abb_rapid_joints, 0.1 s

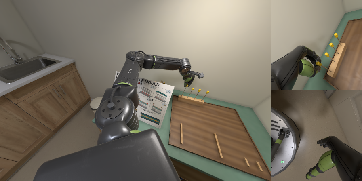R joints 19 27 -107 28 106 -22 20, 123 -333 437, -71 23 -67, 61 -28 -74, 96, tips 15 -12 123, 21 106 124, 4 106 125, -13 107 122, -28 104 102. L joints 100 69 -109 82 70 -47 40, 576 486 995, 6 1 -100, -96 -28 -6, 2, tips 14 -38 124, 25 -59 126, 6 -50 123, -10 -40 61, -21 -40 55. Torso joints 452. Base. Head 73 42. Camera 47 81 1428, 22 71 -67, 96 -29 0
T_ROB_R: MoveAbsJ [19.1,26.9,-107.2,28.5,106.4,-22.3,20.1], vmax, fine, tool0;
T_ROB_R: g_MoveTo 96.0;
T_ROB_R: Set_thumb [15.0,-12.1,123.1];
T_ROB_R: Set_index [21.1,105.7,124.2];
T_ROB_R: Set_middle [4.0,106.4,125.3];
T_ROB_R: Set_ring [-12.5,106.7,121.6];
T_ROB_R: Set_little [-28.1,104.4,102.2];
T_ROB_L: MoveAbsJ [100.0,69.0,-108.5,81.9,70.4,-46.9,39.9], vmax, fine, tool0;
T_ROB_L: g_MoveTo 1.6;
T_ROB_L: Set_thumb [13.7,-38.2,123.7];
T_ROB_L: Set_index [24.7,-59.4,126.2];
T_ROB_L: Set_middle [6.1,-50.3,123.1];
T_ROB_L: Set_ring [-10.0,-40.2,60.7];
T_ROB_L: Set_little [-21.0,-40.0,54.8];
Set_torso [452.0];
Set_base [0.0,0.0,0.0];
Set_head [72.9,41.8];

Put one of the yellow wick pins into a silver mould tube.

T_ROB_R: MoveAbsJ [19.0,26.8,-107.1,28.3,106.5,-22.3,19.9], vmax, fine, tool0;
T_ROB_R: Set_thumb [14.9,-12.0,123.1];
T_ROB_R: Set_index [21.1,105.6,124.3];
T_ROB_R: Set_ring [-12.6,106.7,121.6];
T_ROB_L: MoveAbsJ [102.6,69.2,-106.5,82.0,72.4,-51.5,37.3], vmax, fine, tool0;
T_ROB_L: g_MoveTo 0.0;
T_ROB_L: Set_thumb [16.9,-48.7,120.1];
T_ROB_L: Set_index [21.9,-48.4,122.6];
T_ROB_L: Set_middle [6.1,-49.2,122.5];
T_ROB_L: Set_ring [-10.0,-41.2,58.0];
T_ROB_L: Set_little [-20.9,-40.0,53.1];
Set_base [0.0,-0.1,0.0];
